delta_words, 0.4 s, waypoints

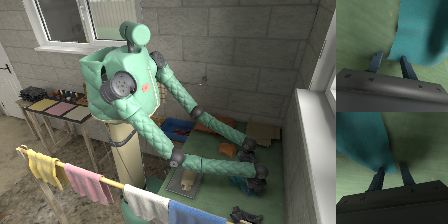R 475 1160 829, -4 100 2, 100 4 -9, 40. L 494 1160 1063, -4 100 2, -99 -4 13, 46. Base. Camera 1974, -3 53 85, 100 6 0

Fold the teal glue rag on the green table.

R down 1 tipaway 0 close 3 L left 1 down 2 tipaway 0 close 3
